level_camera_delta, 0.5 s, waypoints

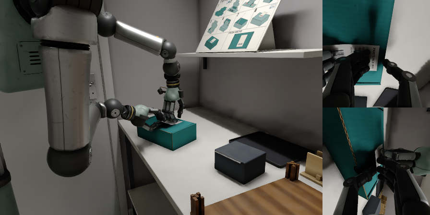R -26 302 898, 73 43 53, 32 -90 30, 0, tips 0 -7 142, 23 10 147, 0 7 146, -23 9 146. L 52 307 965, 5 100 6, 73 -7 68, 29, tips 0 24 145, 23 -23 147, 0 -23 147, -23 -23 147. Base. Camera 1186, -1 26 97, 100 6 0

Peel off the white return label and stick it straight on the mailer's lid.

R499500500t500504496i500500500m500491496r500500501 L499509500500500500500t500500500i500500500m500500500r500500500 B500500500
